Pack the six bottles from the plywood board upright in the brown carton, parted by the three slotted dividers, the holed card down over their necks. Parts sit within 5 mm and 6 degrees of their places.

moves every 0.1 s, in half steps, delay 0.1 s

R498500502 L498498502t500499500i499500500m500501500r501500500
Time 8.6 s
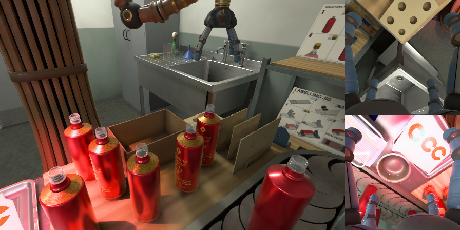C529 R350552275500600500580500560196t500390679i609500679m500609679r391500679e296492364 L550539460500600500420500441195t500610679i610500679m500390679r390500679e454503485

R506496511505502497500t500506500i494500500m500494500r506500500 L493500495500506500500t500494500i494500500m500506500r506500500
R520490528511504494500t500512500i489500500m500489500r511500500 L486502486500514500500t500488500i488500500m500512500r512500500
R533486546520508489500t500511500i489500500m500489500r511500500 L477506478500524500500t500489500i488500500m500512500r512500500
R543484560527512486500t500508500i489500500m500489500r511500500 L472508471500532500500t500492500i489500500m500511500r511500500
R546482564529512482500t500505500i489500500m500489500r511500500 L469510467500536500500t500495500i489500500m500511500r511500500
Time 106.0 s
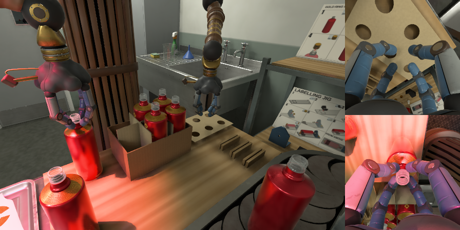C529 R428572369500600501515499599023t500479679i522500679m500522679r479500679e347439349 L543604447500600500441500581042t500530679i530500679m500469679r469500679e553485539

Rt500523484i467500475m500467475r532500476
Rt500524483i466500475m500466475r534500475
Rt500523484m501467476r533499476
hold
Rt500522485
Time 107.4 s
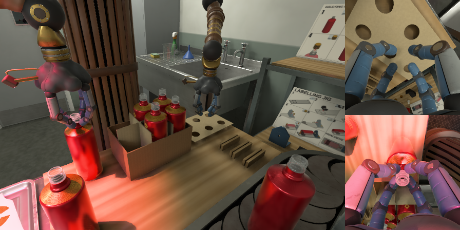C529 R428572369500600501515499599020t500481677i519499677m499520677r480501677e347439349 L543604447500600500441500580042t500530679i530500679m500469679r469500679e553485539

R498492502
R498474502
R498452500
R496426499
R497406504
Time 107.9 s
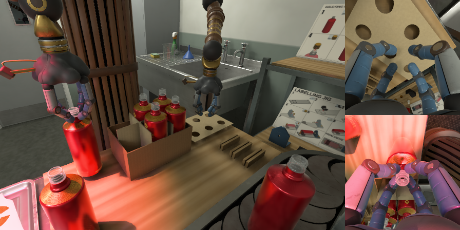C529 R428565368500600500515500599020t500480677i519500677m499519677r480500677e346435348 L543604447500600500441500580042t500530679i530500679m500469679r469500679e553485539

R501398506
R504400511
R515406519
R523410530
R536420542
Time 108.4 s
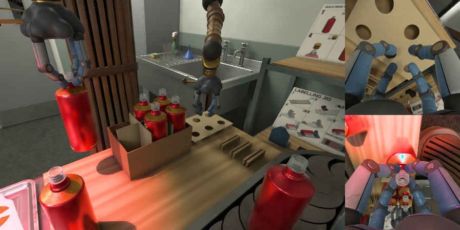C529 R431539371500600500515500599020t500480677i519500677m499519677r480500677e343419345 L543604447500600500441500580042t500530679i530500679m500469679r469500679e553485539

R544430552e549472484
R551444561i467502477m502467477r533497477e565490484
R556456566e573506486
R558472568e585518490
R554490566e584522492
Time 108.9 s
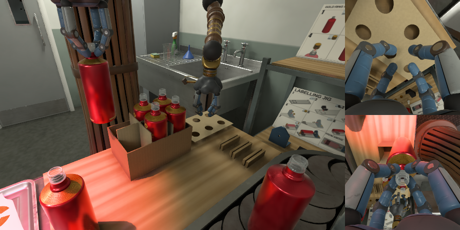C529 R445523387500600500515500599020t500480677i519500677m499519677r480500677e357414341 L543604447500600500441500580042t500530679i530500679m500469679r469500679e553485539

R535512546e561528498
R515526523e530532503
R501520506e510516502
hold
hold
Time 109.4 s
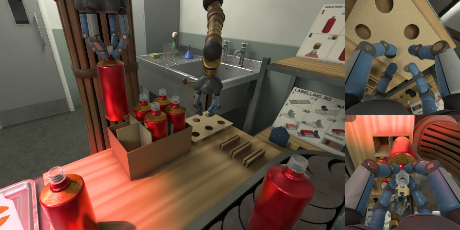C529 R452528395500600500515500599020t500480677i519500677m499519677r480500677e371420341 L543604447500600500441500581042t500530679i530500679m500469679r469500679e553485539

hold
hold
hold
R498498502
hold
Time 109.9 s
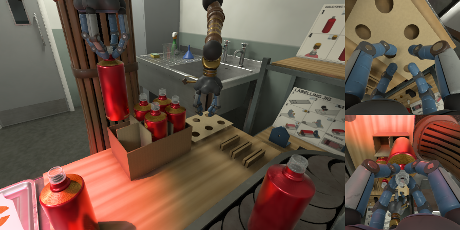C529 R452527395500600500515500599020t500480677i519500677m499519677r480500677e371420341 L543604447500600500441500580042t500530679i530500679m500469679r469500679e553485539

R496498501
hold
hold
hold
R496516499
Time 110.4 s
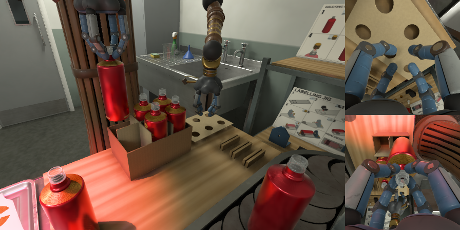C529 R452528395500600500515500599020t500480677i519500677m499519677r480500677e371421341 L543604447500600500441500580042t500530679i530500679m500469679r469500679e553485539

R496536497
R509540495
R523532496
R520526499
R510522502
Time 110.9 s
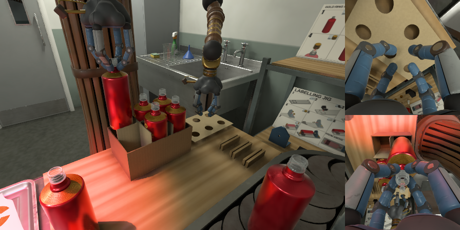C529 R455537394500600501515499599020t500480677i519500677m499519677r480500677e373427342 L543604447500600500441500580042t500530679i530500679m500469679r469500679e553485539

R500520500i467501477m503468477r533497476
R496520501
R494526501
R494534501
R494546501
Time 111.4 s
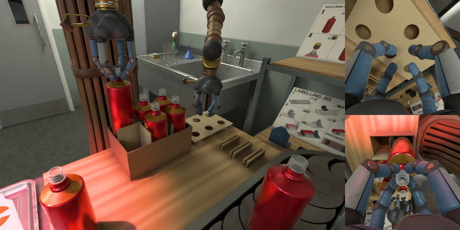C529 R456545394500600500515500599020t500480677i519500677m500519677r480500677e375432343 L543604447500600500441500581042t500530679i530500679m500469679r469500679e553485539

R494556501
R495566503
R496572501e510542514
R496566501e510538514
R496552499e506530511
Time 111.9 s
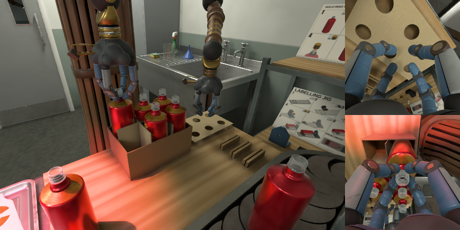C529 R455564394499600501515499599020t500480677i520500677m500519677r481500677e377442346 L543604447500600500441500580042t500530679i530500679m500469679r469500679e553485539

R496536499e505520509
R498524502t499517489i474501483m502475483r526497483e503514507
R498512502t500506497i491500495m501491495r509499495e502506502
R496502501t500499500i501500500m500501500r499500500
Rt500499500m500501500
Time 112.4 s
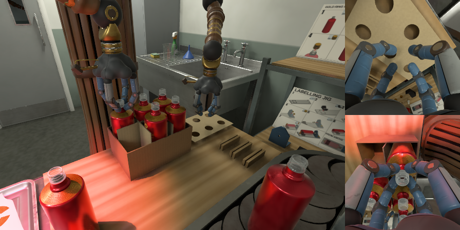C529 R456572394500600501515500599021t500479677i520499677m500520677r480500677e378448348 L543604447500600500441500581042t500530679i530500679m500469679r469500679e553484539

Rt500499500i501500500m500501500r499500500
Rt500499500i502500500m500502500r499500500
Rt500494500i507500500m500507500r494500500
Rt500492500i508501500m501508500r492500500
Rt500494501i506501501m501507501r493500501
hold
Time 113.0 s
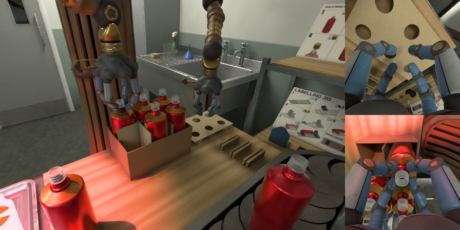C529 R455572394500600500515500599035t500472678i527499677m499527677r473500677e378448348 L543604447500600500441500581042t500530679i530500679m500469679r469500679e553484539

Ri502500501
Rm500501501
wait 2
R498476500
R498448500
R496424499
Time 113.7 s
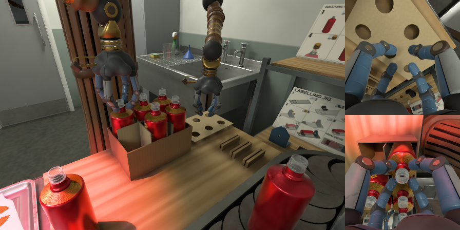C529 R455568394500600500515500599042t500470679i530500679m500531679r470500678e378447348 L543604447500600500441500580042t500530679i530500679m500469679r469500679e553484539

R495414493
R492432464
R489460431
R486488411
R486504402
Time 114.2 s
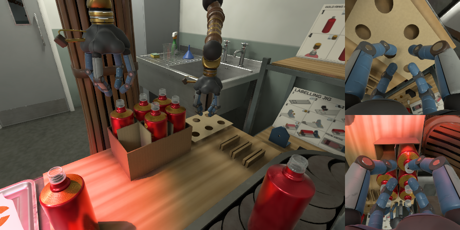C529 R454552383500600500515500599042t500470679i530500679m500531679r470500678e372434343 L543604447500600500441500580042t500530679i530500679m500469679r469500679e553484539

R484510400e474476496
R486510402e478478496
R486508402e482480497
R486508402e484490499
R486510402e488494500
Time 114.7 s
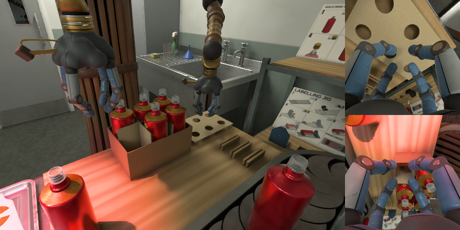C529 R450555356500600501515499599042t500470679i530500679m500531679r470500678e364427342 L543604447500600500441500580042t500530679i530500679m500469679r469500679e553484539

R484512400e492498501
R484510400e500500500
R484510402
R485508404
R487508409
